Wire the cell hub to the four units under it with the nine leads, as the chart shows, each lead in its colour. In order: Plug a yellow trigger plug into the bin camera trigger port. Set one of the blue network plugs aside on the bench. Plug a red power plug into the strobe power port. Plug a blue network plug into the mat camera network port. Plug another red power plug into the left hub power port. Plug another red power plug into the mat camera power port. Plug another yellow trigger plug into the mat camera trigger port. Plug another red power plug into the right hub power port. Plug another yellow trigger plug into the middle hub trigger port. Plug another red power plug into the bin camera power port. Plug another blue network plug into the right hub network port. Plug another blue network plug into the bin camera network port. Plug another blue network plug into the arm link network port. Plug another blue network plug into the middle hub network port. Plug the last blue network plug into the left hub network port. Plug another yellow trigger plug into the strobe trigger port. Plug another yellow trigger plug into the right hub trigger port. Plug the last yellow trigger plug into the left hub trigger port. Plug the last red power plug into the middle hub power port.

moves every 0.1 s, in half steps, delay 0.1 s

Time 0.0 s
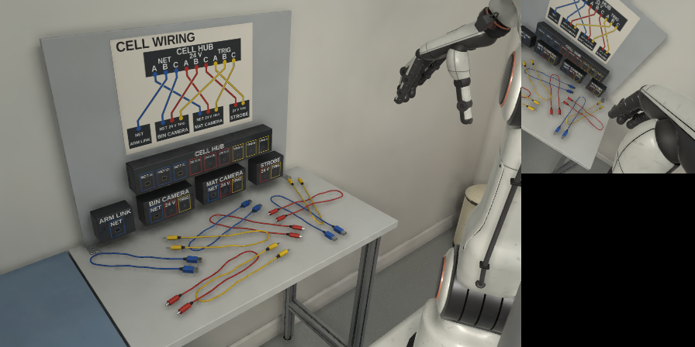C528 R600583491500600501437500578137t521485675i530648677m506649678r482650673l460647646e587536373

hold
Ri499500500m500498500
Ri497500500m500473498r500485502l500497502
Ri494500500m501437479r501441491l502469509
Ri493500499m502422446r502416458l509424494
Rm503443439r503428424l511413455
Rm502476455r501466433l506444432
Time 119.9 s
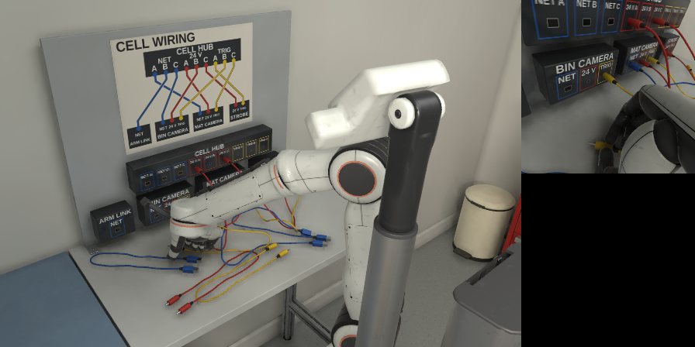C528 R449692498460591515536500593000t525551654i526579656m509561599r486557589l470556580e549585417

R502474499t500507497i501494497m500500496r500500496
R502466499t500504499i501496499m500500496r500501496l500501497
R503458501i501497499m500500496r500501496l500501497
R501454502m500500496r499501496l500501497
R502470499t500504498i500497498m500501497r499501497l500501498
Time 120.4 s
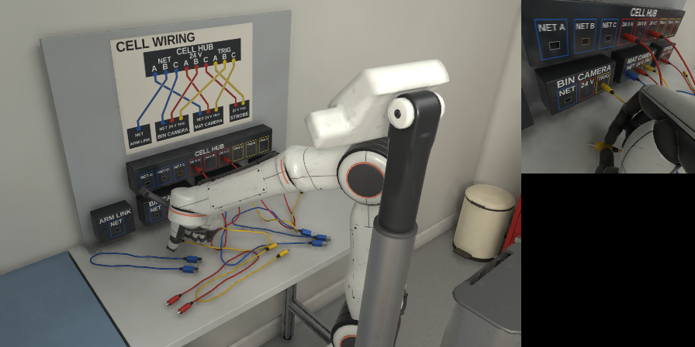C528 R449683498460591515536500593000t525551655i527579656m509562593r486558583l470557575e553585416

Rr499502498l500501499
Ri500496498m500502498l500501499
Rr500502499
hold
hold
R531500455500522500500t500506497i501494497m500500501l501500501
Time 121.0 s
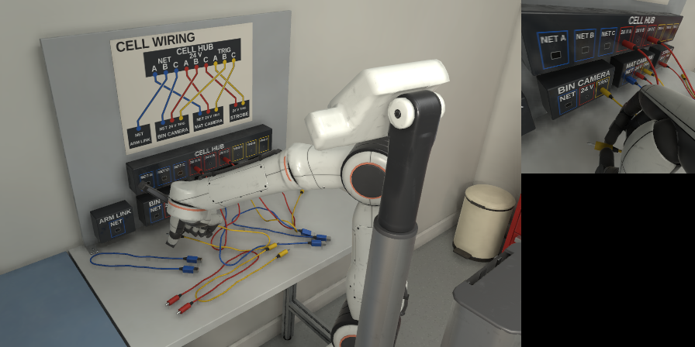C528 R449682497460591515536500593000t525551655i526579656m509564590r486560581l469559573e553585415

R562500410500544500500t501510495i502491495
R573500393502552499500t501513494i502488494l501500500
R574502394499552498500t502515493i503486493m500500499r500500499l500500499
R576496407499554498500t502517492i503485492
R584484423496556497500t502519490i504483490
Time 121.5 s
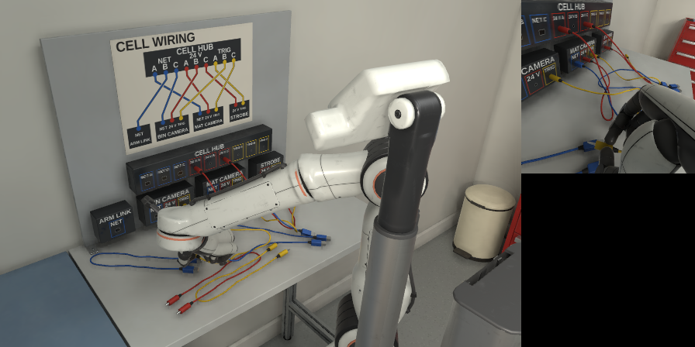C528 R466682475469590531570500572000t525552654i527578656m509564590r486560581l469559573e559585413

R591464453494554496500t502521488i503481488r499501499
R598444481491546496500t502522488i504480488
R598432506487528493500t503523487i505479487
R596424525486512491500
R577422553486504491500
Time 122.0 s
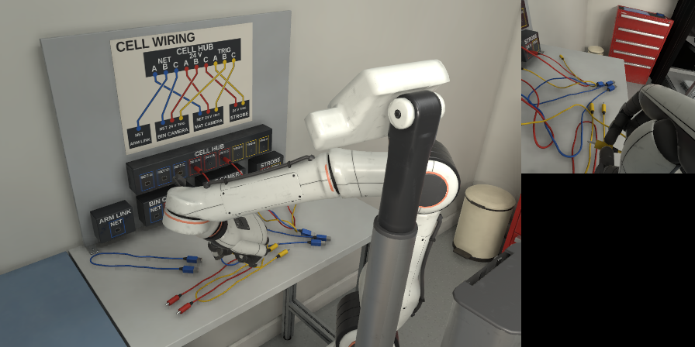C528 R494666469484593533591501542000t526553654i526578656m509564589r485561580l469559572e575586410

R559420575486502491500
R549418587489502492500
R548418590492502493500
R545428596495502494500
R539442606497500495500
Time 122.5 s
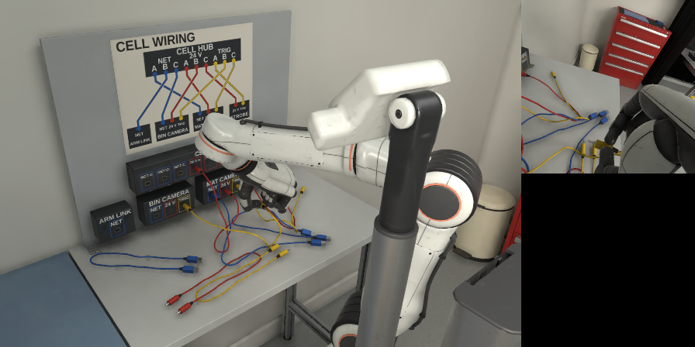C528 R508645490488597521591502541000t526553654i526578656m509564589r485561580l469559572e574587403

R523472614505498497500
R513498621512498501500
R507512627515496503500
R501512623513494504500
R497512625514494506500
